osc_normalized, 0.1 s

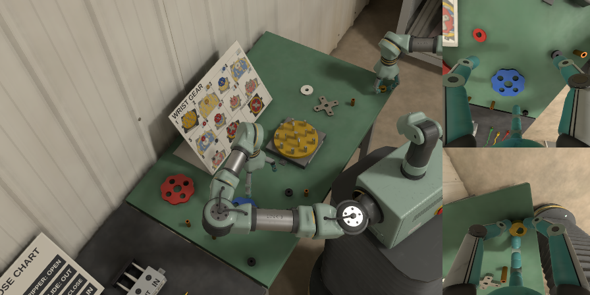R 479 -391 15, 0 0 -100, -92 38 0, 26, tips 0 -18 146, 20 11 147, -20 11 147. L 408 291 127, 0 0 -100, -32 -95 0, 135, tips 0 75 147, 65 -37 147, -65 -38 147. Base. Camera -390 770 1676, 51 -24 -82, -56 -82 -11

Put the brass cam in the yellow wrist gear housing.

[0.000, 0.002, 0.039, 0.000, 0.000, 0.000, 0.84, 0.000, 0.000, 0.000, 0.000, 0.000, 0.000, 0.000, 0.000, 0.000, 0.000, 0.000, 0.000, 0.000, 0.000, 0.000, -0.90, 0.000, 0.000, 0.000, 0.000, 0.000, 0.000, 0.000, 0.000, 0.000, 0.000, 0.000, 0.000]
